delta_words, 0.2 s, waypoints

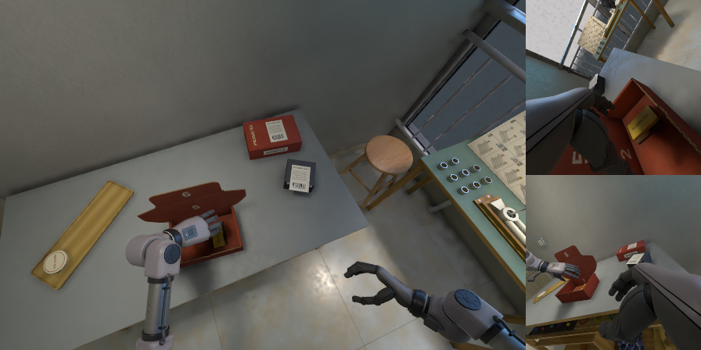R 253 712 12, -85 50 -15, -17 0 98, 45, tips 15 17 124, 23 77 125, 5 76 125, -13 77 121, -35 78 110. L -206 774 179, -12 93 36, -95 0 -31, 96, tips 15 12 123, 26 -106 124, 5 -106 126, -16 -107 122, -40 -102 103. Base. Head 0 63. Camera 905, 0 89 45, 100 0 0

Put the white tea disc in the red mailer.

R left 1 near 1 open 1t500500500i500501500m500500500r500500500l500500500 L left 52 up 3 near 21 ccw 9t500500500i500500500m500500500r500500500l500500500
